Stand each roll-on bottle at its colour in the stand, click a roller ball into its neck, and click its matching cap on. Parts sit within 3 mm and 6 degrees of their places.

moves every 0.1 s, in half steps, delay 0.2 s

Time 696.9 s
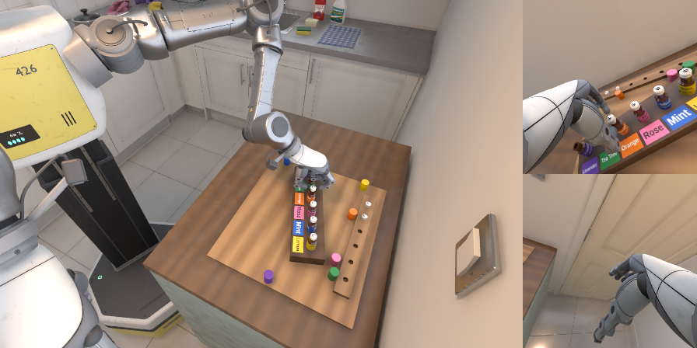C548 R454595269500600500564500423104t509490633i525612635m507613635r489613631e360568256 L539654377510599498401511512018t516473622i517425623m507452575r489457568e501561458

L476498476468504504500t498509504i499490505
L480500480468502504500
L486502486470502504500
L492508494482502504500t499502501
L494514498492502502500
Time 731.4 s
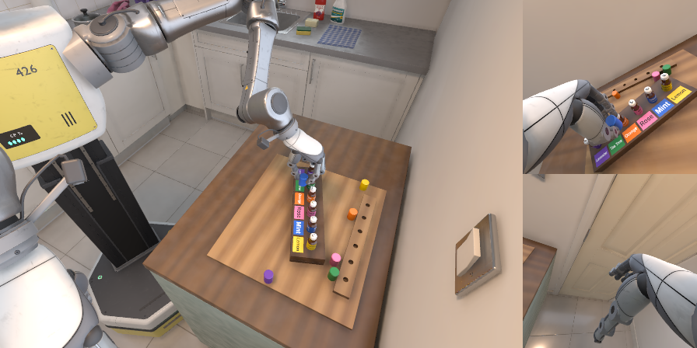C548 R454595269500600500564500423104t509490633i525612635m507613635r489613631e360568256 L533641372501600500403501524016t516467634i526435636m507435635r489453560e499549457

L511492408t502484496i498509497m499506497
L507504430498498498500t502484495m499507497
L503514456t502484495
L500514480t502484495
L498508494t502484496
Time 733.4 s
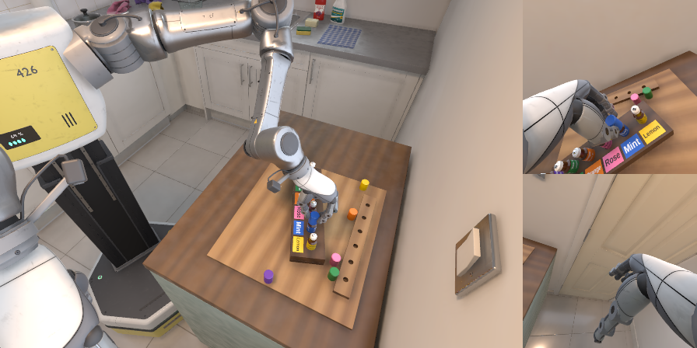C548 R454595269500600500564500423104t509490633i525612635m507613635r489613631e360568256 L537650350500600496402501521015t516467634i526435636m507435635r489453560e507557437

Lt501484495
Lt501484495
Lt501488497i499507497m500505498
L498496500t500496499i500503499m500502499
Lt500501500i500499500m500499500
hold
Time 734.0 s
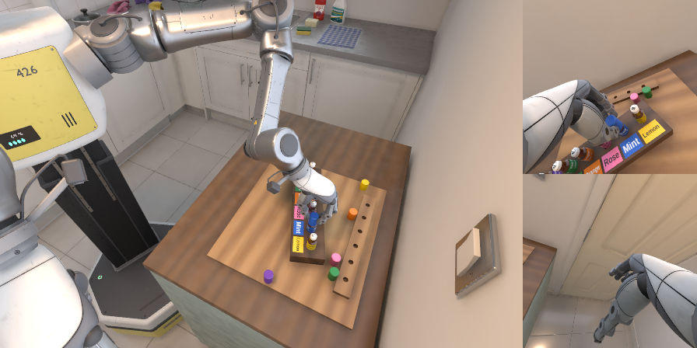C548 R454595269500600500564500423104t509490633i525612635m507613635r489613631e360568256 L537651350500600495402501521016t516467634i526435636m507436635r489453560e507557437

L496494500t500501500i499499500m500499500
L496488500502500498500i500499500m500499500
L498482500t500503500i500497500m500497500
L506476498502500498500t499506500i500492500m500492500r500501503
L512474496504500498500t499508500i500489500m500489500r500503506
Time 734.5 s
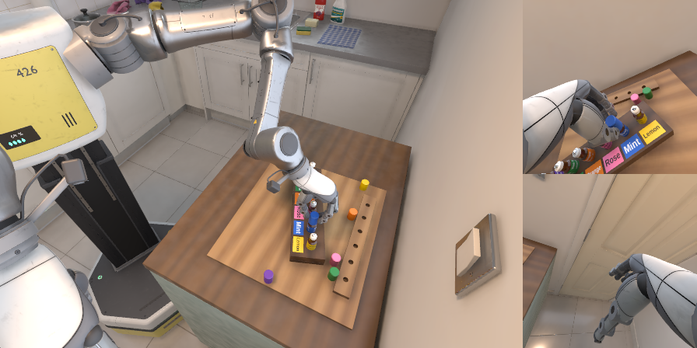C548 R454595269500600500564500423104t509490633i525612635m507613635r489613631e360568256 L537649350501600496402501521020t515470634i526433636m507433636r489453560e507557437

L520478494504500496500r500503507
L524488492504500496500t500502500r500502507
L520496494t500499500i500499499
L510504496r500500503
L502514502500500498500
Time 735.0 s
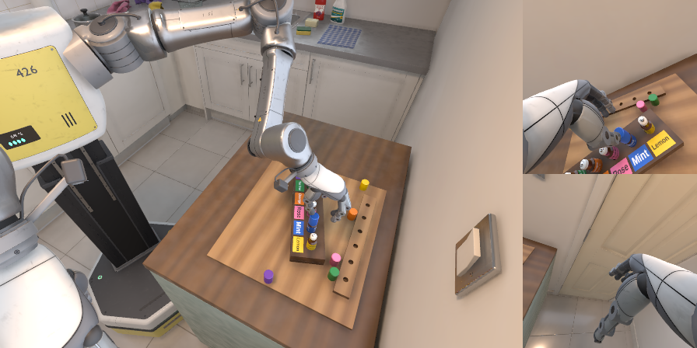C548 R454595269500600500564500423104t509490633i525612635m507613635r489613631e360568256 L542645348503600499402503521039t514477634i526422636m507422636r489457569e507555435

L498522504
L498532508
L502538508e504516486
L504540508
hold
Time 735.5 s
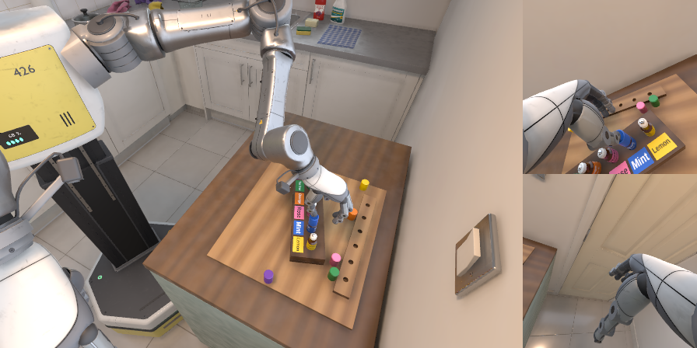C548 R453595269500600500564500423104t509490633i525612635m507613635r489613631e360568256 L542646348503600498402503521038t514476633i526422635m507422636r489456571e507557434

hold
hold
L500518506502500498500t500500502
L498500502500500498500
L498490500
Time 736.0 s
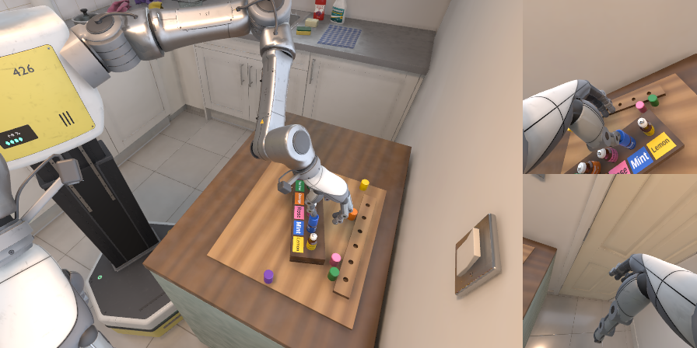C548 R453595269500600500564500423104t509490633i525612635m507613635r489613631e360568256 L542646348501600499402501521038t514476633i526422635m507422636r489456571e507556433

L496484500
L496474490500500496500
L498468476t500500499
L501486450500500500500
L509512428e511518420
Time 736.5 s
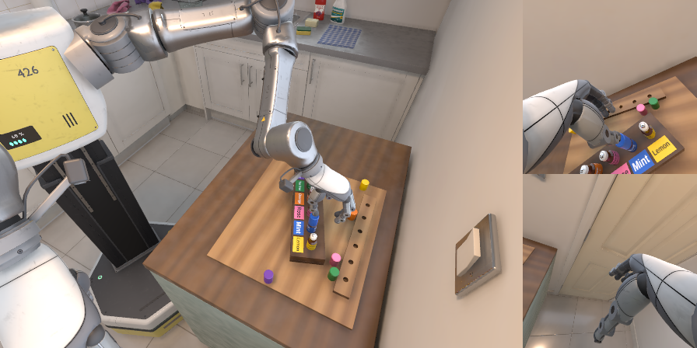C548 R454595269500600500564500423104t509490633i525612635m507613635r489613631e360568256 L543643346501600499402501521038t514476635i526422635m507422636r489456571e507554434

L513536416502500500500e509528404
L511550418
L507556430500500500500
L505552446
L503544464
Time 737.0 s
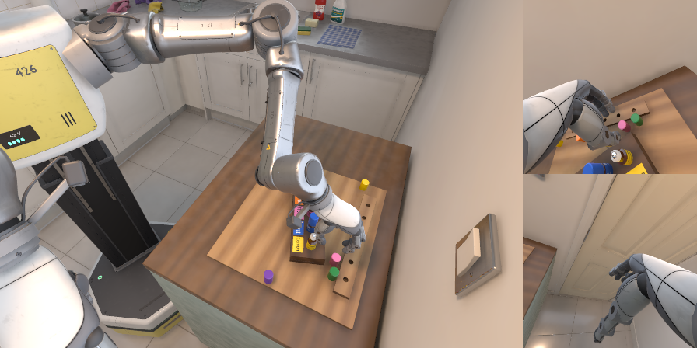C548 R454596268500600500564500423104t509490633i525612635m507613635r489613631e360568256 L546650327500600500402500521038t514476634i526422635m507422636r489456571e509559416

L502534478
L498522490
L498512496
L498502500500500500500
hold
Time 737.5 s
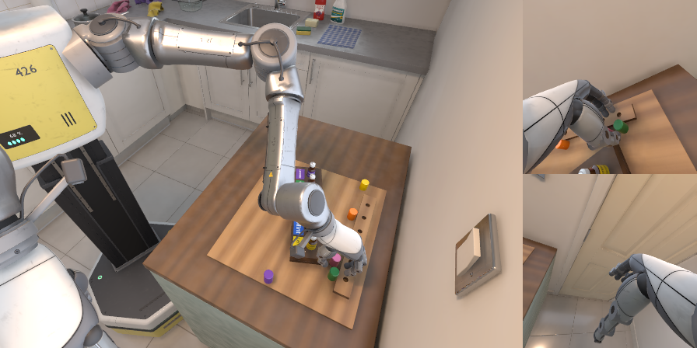C548 R454595269500600500564500423104t509490633i525612635m507613635r489613631e360567256 L547660320500600500402500521038t514476634i526422635m507422636r489456571e508568405

hold
L496498500
L496500500t500498500i500501500m500502500
L498508500t501495500i500504500m500506500
L498518502500500498500e498512484
L498526502t501496500i500504500m500506499
